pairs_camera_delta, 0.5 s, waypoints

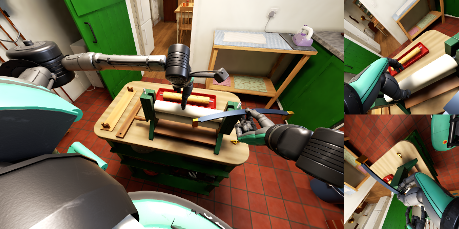R 231 -3 394, -3 -70 71, 1 71 70, 0, tips 15 40 124, 23 56 125, 6 56 125, -10 43 56, -22 42 51. L 50 -58 495, 0 65 76, -22 74 -64, 62, tips 15 -8 124, 24 -85 125, 7 -85 125, -10 -40 66, -21 -40 60. Base. Head 32 47. Camera 560, -2 -66 -75

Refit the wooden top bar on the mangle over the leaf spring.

R: position x=-96 y=-65 z=+9 rotation rx=+1.1 ry=+6.5 rz=+8.0 grip=-1 thumb thumb_x=+0 thumb_y=+6 thumb_z=-2 index index_x=-1 index_y=-5 index_z=-2 middle middle_x=+0 middle_y=-5 middle_z=-2 ring ring_x=+0 ring_y=-1 ring_z=+0 little little_x=+0 little_y=+0 little_z=+0 | L: position x=-108 y=-42 z=+5 rotation rx=-0.5 ry=+0.8 rz=+0.0 grip=-19 thumb thumb_x=+0 thumb_y=-10 thumb_z=+0 index index_x=-1 index_y=+6 index_z=+0 middle middle_x=-1 middle_y=+5 middle_z=+0 ring ring_x=+0 ring_y=+0 ring_z=+0 little little_x=-1 little_y=+0 little_z=+0 | base forward=+0 left=+0 turn_left=+0.0
